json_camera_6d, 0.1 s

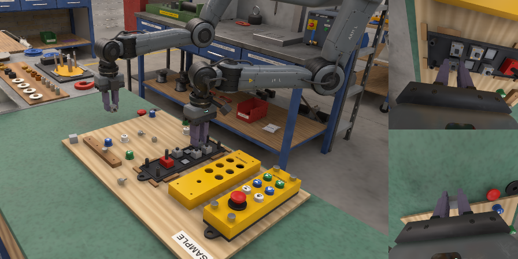R -306 -86 1228, -5 88 46, 79 -25 56, 23. L 13 33 1038, -5 89 46, -75 27 -61, 23. Base. Camera 565, 5 -88 -47
{"right": {"position": [-0.306, -0.086, 1.228], "rotation": [-0.615, -0.394, 0.683, 0.787, -0.250, 0.564], "gripper": 0.023}, "left": {"position": [0.013, 0.033, 1.038], "rotation": [0.663, 0.374, -0.648, -0.747, 0.275, -0.606], "gripper": 0.023}, "base": [0.000, 0.000, 0.000]}

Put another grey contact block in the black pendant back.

{"right": {"position": [-0.306, -0.088, 1.227], "rotation": [-0.616, -0.394, 0.683, 0.787, -0.252, 0.564], "gripper": 0.001}, "left": {"position": [0.013, 0.032, 1.037], "rotation": [0.664, 0.375, -0.647, -0.746, 0.276, -0.606], "gripper": 0.000}, "base": [0.000, 0.000, 0.000]}
